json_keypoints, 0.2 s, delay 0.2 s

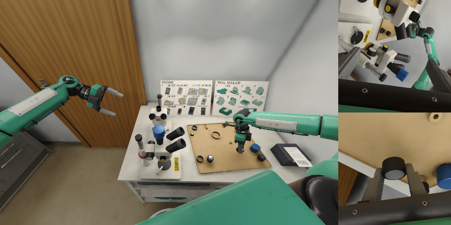R 337 -542 73, -41 -6 -91, 52 -83 -18, 36. L 647 95 326, -29 -81 -50, 9 -55 83, 110. Base. Camera 135 -26 691, 70 -22 -68, -30 -95 0
{"right": {"points": [386.4, -534.0, 182.1, 321.9, -518.2, 78.2, 351.4, -565.3, 68.1]}, "left": {"points": [682.1, 192.4, 386.4, 652.7, 59.3, 380.2, 641.1, 130.4, 272.0]}, "base": [0.0, 0.0, 0.000]}

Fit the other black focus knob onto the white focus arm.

{"right": {"points": [448.9, -500.9, 200.1, 392.7, -458.7, 100.3, 416.5, -492.4, 82.7]}, "left": {"points": [681.0, 192.3, 387.1, 651.6, 59.1, 380.8, 640.1, 130.2, 272.6]}}
